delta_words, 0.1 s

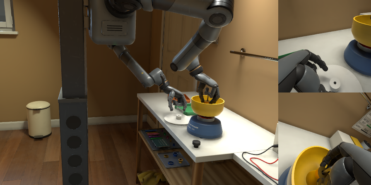R 332 325 1130, 0 100 0, 94 0 -33, 23, tips 16 26 123, 25 67 125, 6 64 124, -14 43 56. L 225 428 1309, 6 84 -54, -97 -7 -22, 34, tips 17 -12 124, 27 -80 125, 6 -44 75, -13 -40 66. Base. Camera 1248, 1 25 97, 100 -3 0

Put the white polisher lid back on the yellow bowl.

R away 1 ccw 1 open 1t501499500i500501500m500501500r500500500 L right 0t500500500i500500500m500500501r500500500
